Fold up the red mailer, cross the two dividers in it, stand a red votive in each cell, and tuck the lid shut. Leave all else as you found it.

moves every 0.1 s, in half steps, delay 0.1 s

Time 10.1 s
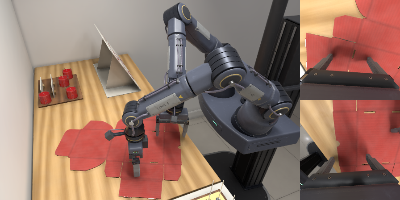C535 R522676432495600500400495505100e528572496 L485679401500600500495500600110e550577396

R502518502 L478506501500518500500
R502512502 L494510504
R502506502 L502512502
R502502502 L502512502
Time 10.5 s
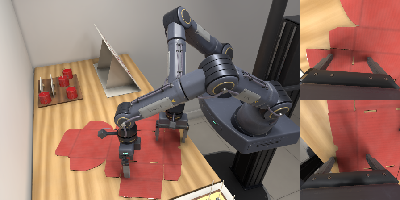C535 R522680432495600500400495506100e528574494 L481680401500600500506500600110e548580396

L502514502
hold
hold
R490500501
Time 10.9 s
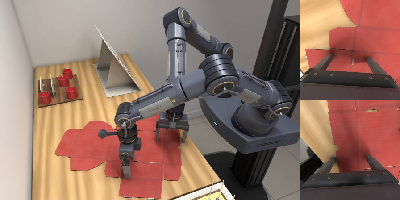C535 R522680432495600500400496506100e527574494 L481680401500600500506500600110e548580396

R482500503500500500500
R480498503
R484496503
R488488501
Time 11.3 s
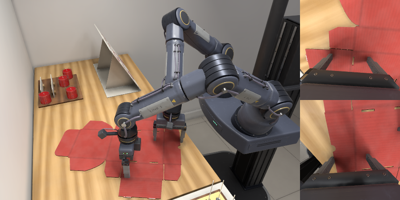C535 R519680433497600500400497505101e526575495 L481680401500600500506500600110e548580396

R490480499498500504500
R492478498
R492480500
R490478499 L506514502
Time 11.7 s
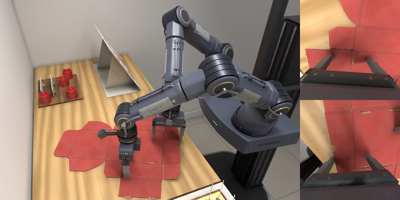C535 R518677433496600500400496505100e527573497 L481680401500600500505500600110e548580396

R492478502
R494480502
R494482502
R496486500
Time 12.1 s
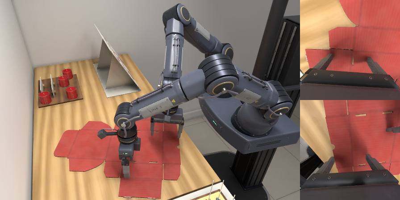C535 R516673433495600499400495505100e527572499 L481680401500600500506500600110e548580396

hold
hold
hold
R526506500
R546516499
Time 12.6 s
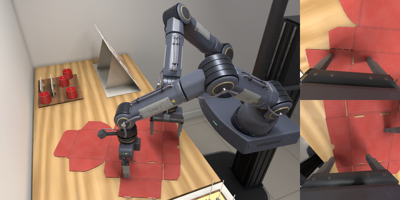C535 R517672433495600499400495505100e528571498 L481680401500600500506500600110e548580396

R534526498500500500500e499510486
R514534501
R500530502
R500520502
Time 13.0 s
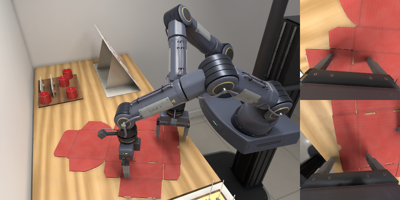C535 R522678432495600500400495505100e527573495 L481680401500600500506500600110e548580396

R500510500
hold
hold
R486500503500498500500
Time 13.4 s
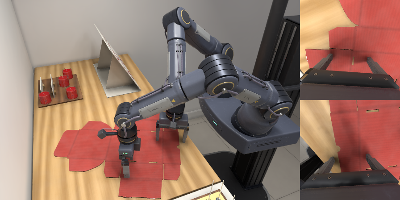C535 R522680432496600500400496505100e527574495 L481680401500600500506500600110e548580396

R472500506
R470498506500498500500
R478496505
R484490501
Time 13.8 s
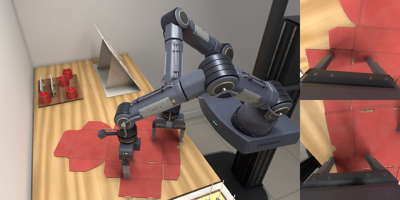C535 R518680433497600500400497503101e525576497 L481680401499600500505500600110e548581396

R488482499498502506500
R488478499498502506500
R490478497
R488478497
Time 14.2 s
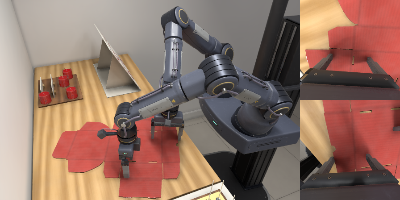C535 R517677434496600500400496503101e526574498 L481680401499600500505500600110e548581396

R488478497
R494480502
R496482502
R496488502
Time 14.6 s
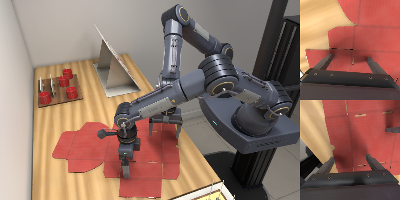C535 R515673433495600500400495504100e526572499 L481680401500600500505500600110e548580396

hold
hold
hold
R528504500
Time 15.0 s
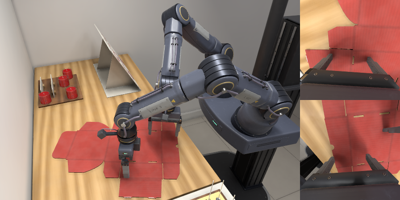C535 R514672433495600499400495504100e526572500 L481680401500600500505500600110e548580396

R550512499500500498500
R538524498
R512534499
R502532500
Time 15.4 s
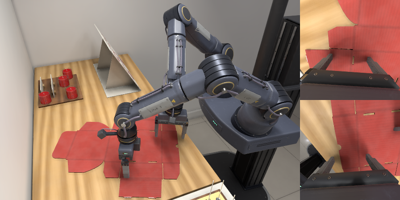C535 R521677433496600500400496504100e527573496 L481680401499600500505500600110e548580396

R500520502
R500510502
hold
hold
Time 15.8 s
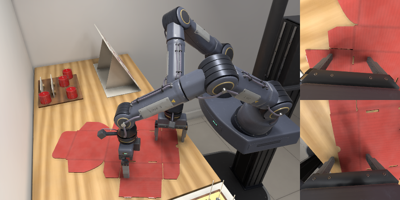C535 R521680433496600500400496504100e527574495 L481680401499600500505500600110e548580396

R484500505500496500500
R469500508500494500500
R468498506500496500500
R476496503
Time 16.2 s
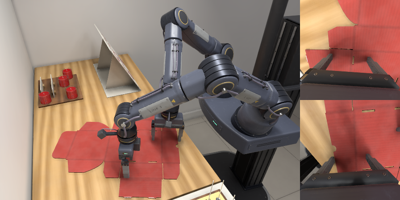C535 R517680434497600500400497501101e525576497 L481680401499600500505500600110e548580396

R480488501500500504500
R486482499498502506500
R488478497498502506500
R488480497
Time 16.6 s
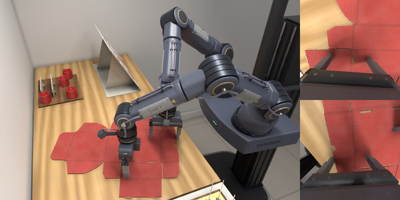C535 R515678434496600500400496500101e525575498 L480680401499600500505500600110e548581396

R488478497
R486478497
R484478497
R494482500
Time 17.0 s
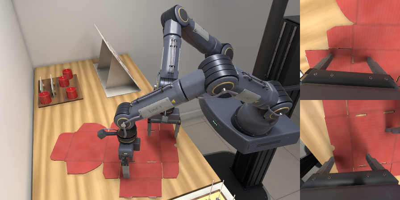C535 R513674434495600500400495501100e526573500 L480680401499600500505500600110e548580396

R498488502
hold
hold
hold
R530504500
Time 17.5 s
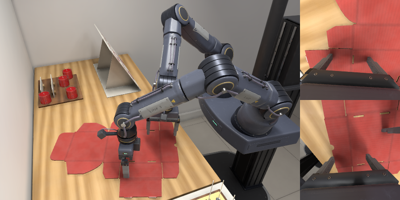C535 R512672434495600500400495501100e526572500 L480680401499600500505500600110e548580396

R552512499500500498500e506498492
R538522500e499508490
R512532501
R502530500
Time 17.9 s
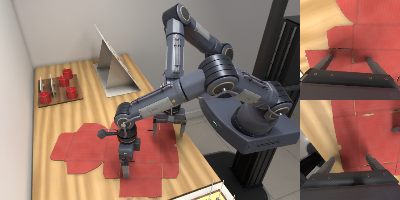C535 R520676434496600500400496501100e526573498 L480680401499600500505500600110e548580396

R502522500
R500510502
hold
hold
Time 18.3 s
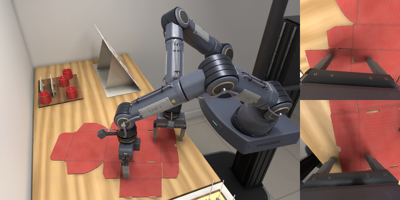C535 R520680434496600500400496501100e526575497 L480680401499600500505500600110e548580396

R488500495500496500500 L508520502494502498500
R479500489500492500500 L508526502490502497500
R479500491 L508528500
R482500497
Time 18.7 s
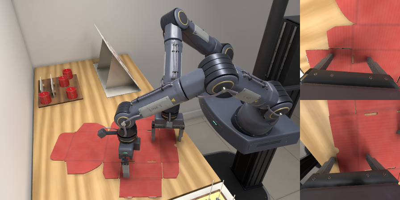C535 R517680432496600500400496497100e524577496 L480680401499600498506502600109e548580397

R484498501
R486498501
R486490501500500504500
R486482501 L510528501
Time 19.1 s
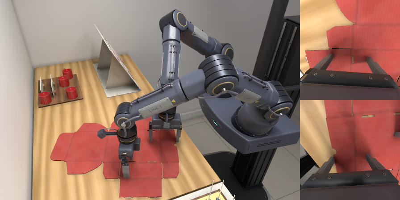C535 R515680432497600500400497497102e524577497 L480680401499600500506500600109e548581397

R488478499498500506500
R486478499
R486478499
R484478499
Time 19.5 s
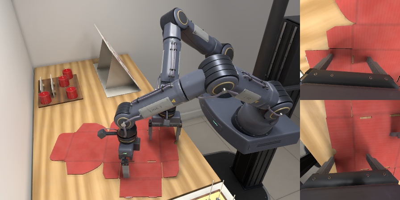C535 R515676432496600500400496497102e525575498 L480680401499600500505500600109e548581397

R482476501
R480476501
L510528501490502497500
R488494499500502504500
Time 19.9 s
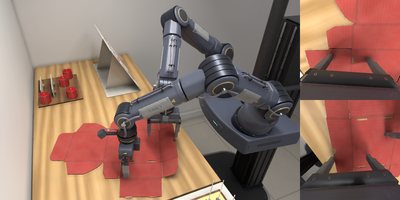C535 R513672432496600500400496497102e525574499 L480680401499600500505500600109e548581397

hold
hold
R511506511498502506500 L510524501
R531516520498502508500 L510522501
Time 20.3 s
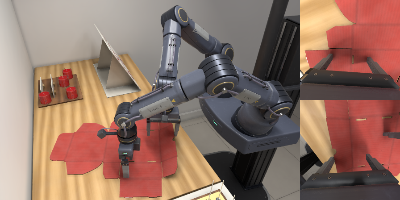C535 R513672432496600500400496497101e526573500 L480680401499600500505500600109e548581397

R531528516500500508500
R512534505
R490524501500500504500
R476504501
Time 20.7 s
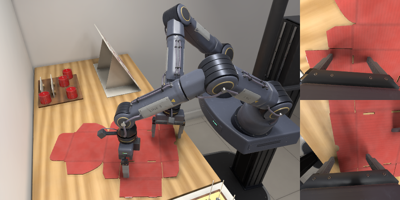C535 R517679435492600499400492497100e527573497 L480680401499600499505501600109e548580397

R480476503500500508500
R486454501499500516500
R478444501501500524500e530464508 L510522501
R470444502500500526500
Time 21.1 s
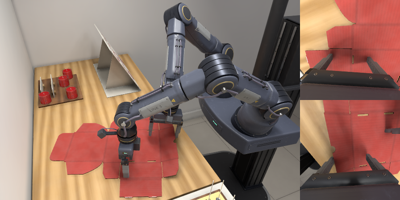C535 R513673435484599499401484497101e531568499 L480680401499600499505501600109e548580397

R458450501499500518500
R446462501
R438478500
R438494502
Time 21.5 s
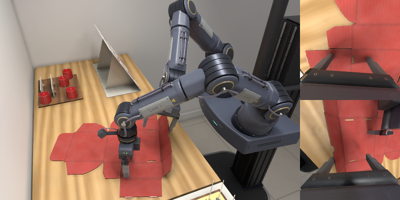C535 R504664434475597499403475497101e531566501 L480680401499600499505501600109e548580397

R438506502
R440520506
R444534507500502500500
R451544507500500494500
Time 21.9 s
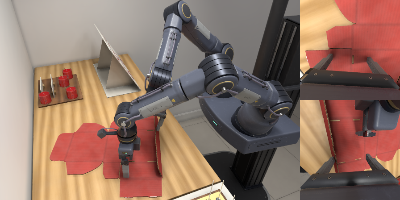C535 R492666435475597499403475497100e526572501 L480680401499600499505501600109e548580397

R464552506501500488500
R476554507501500488500
R480550507500500496500
hold
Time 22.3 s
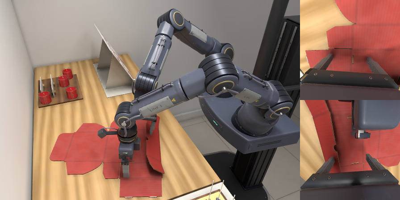C535 R487672435487599498401487497101e520580501 L480680401498600499505501600109e547580397

R486536507
hold
hold
hold
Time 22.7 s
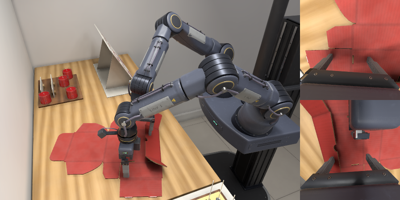C535 R486673434489599498401489497101e519581501 L480680401499600499505501600109e547581397

hold
hold
R496520508
R496522508
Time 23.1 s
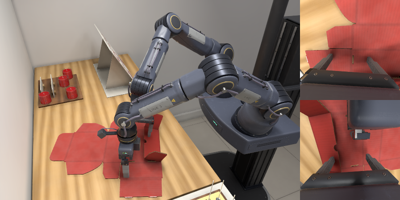C535 R485674435487599498401487498100e519581501 L480680401499600499505501600109e548580397

hold
R496522508
hold
hold
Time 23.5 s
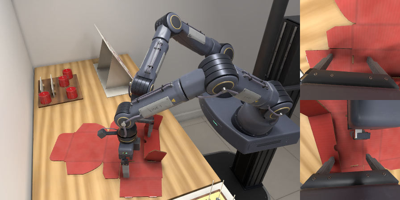C535 R485674435487599498401487498100e519581501 L480680401499600499505501600109e547580397

R503496510503500510500
R515468515503500516500
R543446517501500520500
R569440520499500522500e553426521
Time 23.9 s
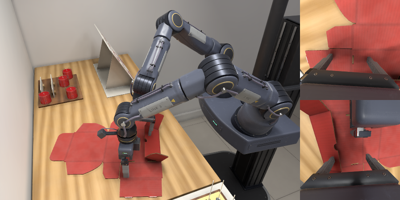C535 R488670436482598499402481498100e525573502 L480680401499600500506500600109e548580397

R576470529499500520500
R570506540501500514500
R557534555502500508500
R538544566
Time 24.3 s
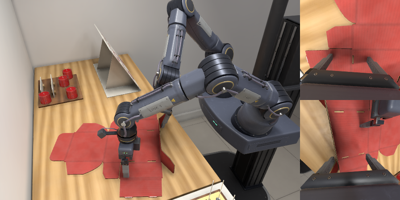C535 R503666444469595499405469498100e534562506 L480680401499600499506501600109e548580397

R512536575
R485520575
R457504554
R436498528
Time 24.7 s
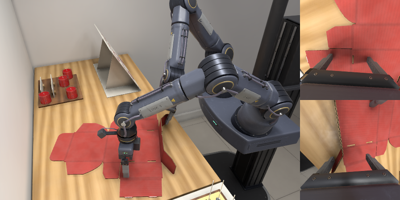C535 R504673459469595499405469498100e533560513 L480680401499600499506501600109e548580397

R432496502500500496500
R439498480500500492500
R452500465497510488500
R466502458495522484500
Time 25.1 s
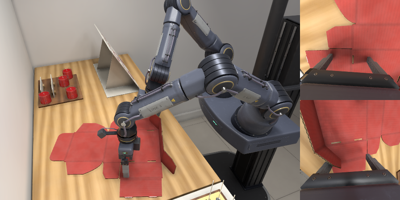C535 R490672458473596499404473499100e526567514 L480680401499600499506501600109e548580397

R481504457495526480500
R497506456495528480500
R514506459495530480500
R530508462495532482500
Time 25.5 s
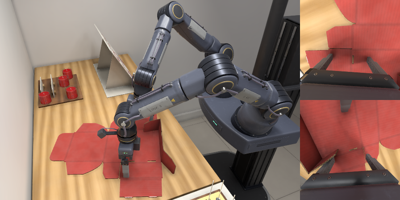C535 R487673448488599500403488519100e521575509 L480680401499600499506501600109e548580397

R537510476497532484500
R539510488499532486500
R534506498500534492500
R528498508500534498500e510488503
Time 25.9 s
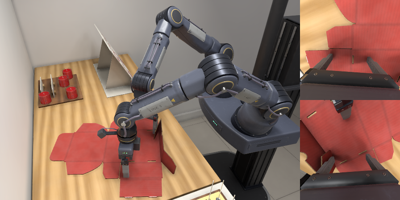C535 R494675444500600500410500543100e521575505 L480680401499600499506501600109e548580397

R515468519498534506500e521468519
R502436528497534510500
R502418540499534512500
R509424549499534510500
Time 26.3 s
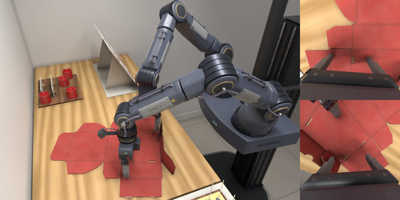C535 R496666448494600499424496565100e529565512 L481680401499600499506501600109e548580397

R533460554498534504500
R547498555496536500500
R524514539496536500500
R491516517498534500500
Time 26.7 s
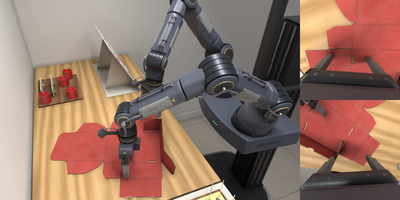C535 R503660460491600499445496583100e536557519 L481680401499600499506501600109e548580397

R478520507498536498500
R478518507496536500500
R489492509496536502500
R495466510498534504478
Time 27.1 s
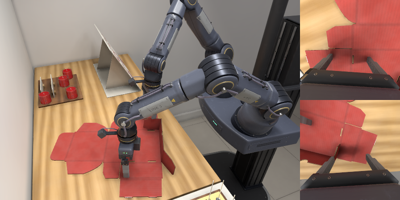C535 R498663462491600499469498595100e536558517 L481680401499600499506501600109e548580397

R466470502498524506500
R426492492498514506460
R410506491498510506460
R416512495500508506460
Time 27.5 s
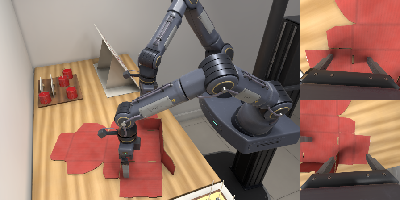C535 R488659461487599499486499599093e533560515 L481680401499600499506501600109e548580397

R424524505500508506460
R431538518498508506460
R442550529498508508460
R452558535498508508460e468534504
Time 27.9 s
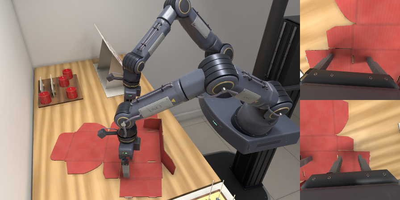C535 R471666463483599499492500600036e526568512 L481680401499600499506501600109e548580397

R464554534498506506472e472530506
R472542526500506504500e478524503
R485522515e488514501
hold
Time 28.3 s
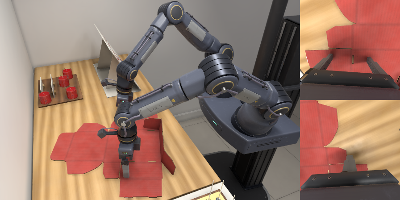C535 R464676469480598499497500600000e521573513 L481680401499600499506501600109e548580397

hold
hold
R502512498
R504524496
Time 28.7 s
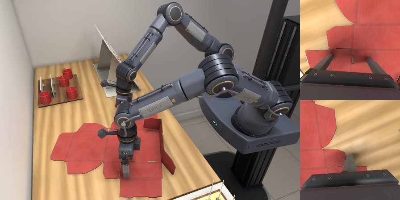C535 R463678469479598499497500600000e521573513 L481680401499600499506501600109e548580397

R503518488500502502500
R503502478
R501484480
R503468484
